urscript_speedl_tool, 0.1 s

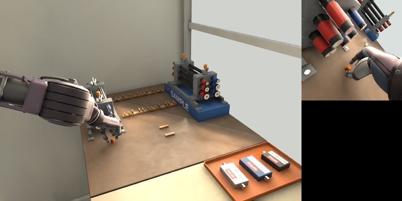R -182 509 721, 0 100 -1, 82 1 57, 14, tips 12 21 104, 13 58 105, 6 37 62, -9 34 56, -18 33 50. Base. Camera 529, -3 44 90, 100 7 0

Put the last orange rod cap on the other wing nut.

speedl(in_tool([0.000, 0.004, -0.001, 0.00, 0.00, 0.00]), a=5)
rq_move(210)
set_thumb([0.000, 0.000, 0.000])
set_index([0.000, 0.000, 0.000])
set_middle([0.000, 0.000, 0.000])
set_ring([0.000, 0.000, 0.000])
set_little([0.000, 0.000, 0.000])
set_base([0.000, 0.000, 0.00])
